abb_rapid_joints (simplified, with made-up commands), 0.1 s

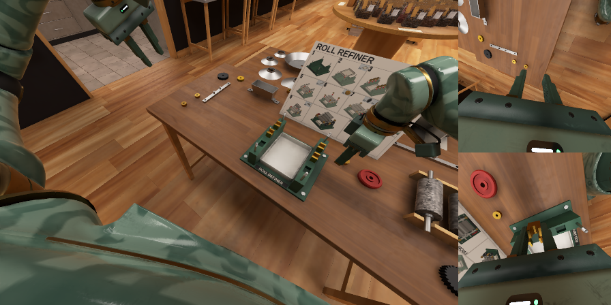R joints 88 37 -75 101 -141 125 135, 497 -173 962, 0 -1 -100, -89 45 0, 26. L joints 90 70 -45 113 141 -140 -12, 463 378 1144, 36 0 -93, -90 26 -34, 34. Torso joints 293. Base. Camera 151 29 1318, 53 23 -82, 40 -92 0
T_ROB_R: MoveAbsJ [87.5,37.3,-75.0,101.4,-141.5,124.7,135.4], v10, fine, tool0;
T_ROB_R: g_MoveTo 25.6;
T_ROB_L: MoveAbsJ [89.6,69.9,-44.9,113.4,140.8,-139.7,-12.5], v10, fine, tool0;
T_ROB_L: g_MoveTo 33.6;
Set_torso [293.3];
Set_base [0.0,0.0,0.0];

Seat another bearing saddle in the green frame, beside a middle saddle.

T_ROB_R: MoveAbsJ [86.5,32.7,-75.9,104.8,-141.7,124.3,136.1], v300, fine, tool0;
T_ROB_R: g_MoveTo 0.0;
Set_base [0.1,0.0,0.0];
